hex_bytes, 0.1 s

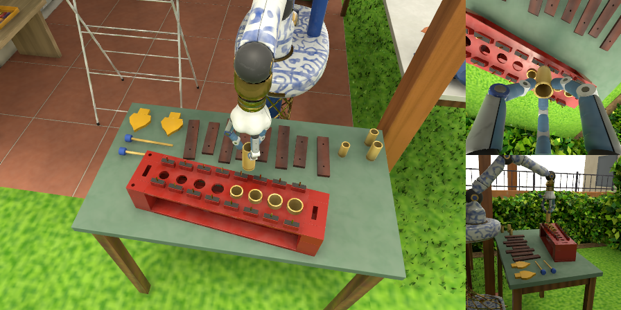R 40 632 510, 1 100 0, 95 -1 -30, 28, tips 0 -22 147, 20 12 146, -19 11 146. Base. Camera 901, 0 79 61, 100 0 0

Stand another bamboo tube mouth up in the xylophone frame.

75471B8567EC8117F0E73800800800800800800800800800800800800
